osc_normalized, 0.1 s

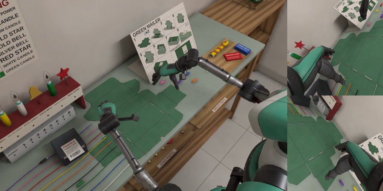R 598 -256 133, 0 0 -100, 97 23 0, 96, tips 15 -12 123, 21 106 124, 4 106 125, -13 107 122, -28 104 102. L 709 44 139, 16 -17 -97, -66 71 -24, 96, tips 15 12 123, 21 -106 124, 4 -106 125, -13 -107 122, -28 -104 102. Base. Camera 221 587 1142, 33 -55 -76, -86 -51 0

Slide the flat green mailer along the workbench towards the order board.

[0.011, -0.041, -0.076, 0.003, 0.022, -0.069, -1.00, 0.000, 0.000, 0.000, 0.000, 0.000, 0.000, 0.000, 0.000, 0.000, 0.000, 0.000, 0.000, 0.000, 0.000, 0.000, 0.073, 0.007, -0.045, -0.048, -0.072, 0.061, -1.00, 0.000, 0.000, 0.000, 0.000, 0.000, 0.000, 0.000, 0.000, 0.000, 0.000, 0.000, 0.000, 0.000, 0.000, 0.000, 0.000, 0.000, 0.000]
